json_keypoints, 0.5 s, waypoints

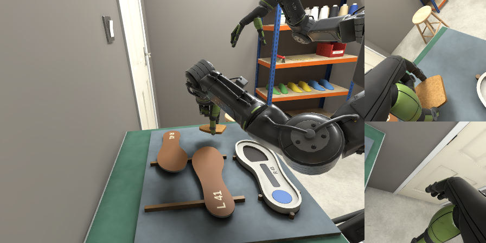R 424 -305 293, 0 0 -100, 100 0 0, 96, tips 15 -12 123, 21 106 124, 4 106 125, -13 107 122, -28 104 102. L 515 21 70, -2 1 -100, 0 100 1, 34, tips 15 -14 124, 15 -81 125, 6 -45 63, -10 -42 56, -22 -41 51. Base. Camera 416 656 394, 29 -86 -42, -96 -28 -8
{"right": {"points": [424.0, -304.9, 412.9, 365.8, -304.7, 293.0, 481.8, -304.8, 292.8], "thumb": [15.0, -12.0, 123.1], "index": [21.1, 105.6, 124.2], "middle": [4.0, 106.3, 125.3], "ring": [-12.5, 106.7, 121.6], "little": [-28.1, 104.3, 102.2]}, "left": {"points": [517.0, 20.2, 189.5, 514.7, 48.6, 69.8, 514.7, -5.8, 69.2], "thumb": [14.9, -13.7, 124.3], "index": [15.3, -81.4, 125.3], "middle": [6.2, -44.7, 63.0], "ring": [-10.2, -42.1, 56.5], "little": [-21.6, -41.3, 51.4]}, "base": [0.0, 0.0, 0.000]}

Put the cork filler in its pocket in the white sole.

{"right": {"points": [424.0, -305.0, 413.0, 365.7, -304.7, 293.1, 481.7, -304.8, 292.8]}, "left": {"points": [448.7, 60.8, 189.4, 452.1, 83.3, 69.9, 432.7, 49.4, 69.4], "thumb": [15.3, -25.6, 123.0], "index": [15.4, -69.6, 124.3], "middle": [6.2, -44.6, 63.0], "ring": [-10.4, -42.1, 56.4], "little": [-21.1, -41.1, 51.4]}}
